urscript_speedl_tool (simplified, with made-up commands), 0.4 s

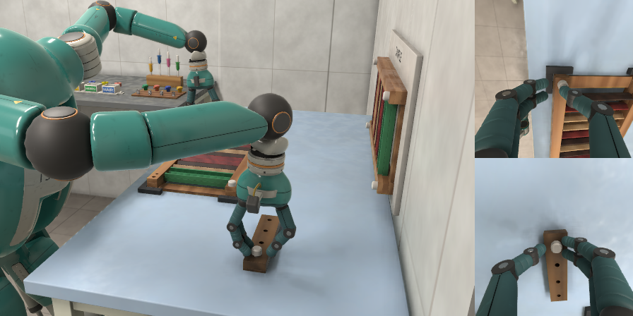R 43 419 677, -4 100 2, -97 -4 24, 24, tips 0 -21 146, 12 20 146, -12 20 147. L -106 393 1455, 11 99 -2, 97 -11 -24, 16, tips 0 17 145, 12 -16 146, -12 -16 147. Base. Camera 458, 0 35 94, 100 -1 0

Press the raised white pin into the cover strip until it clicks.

right: speedl(in_tool([0.000, 0.000, 0.000, 0.00, 0.00, 0.00]), a=5)
right: rq_move(206)
right: set_thumb([0.000, 0.000, 0.000])
right: set_index([0.000, 0.000, 0.000])
right: set_middle([0.000, 0.000, 0.000])
left: speedl(in_tool([0.000, -0.006, 0.021, -0.01, -0.01, 0.00]), a=5)
left: rq_move(218)
left: set_thumb([0.000, 0.000, 0.000])
left: set_index([0.000, -0.004, 0.002])
left: set_middle([0.000, 0.000, 0.000])
set_base([0.000, 0.000, 0.000])
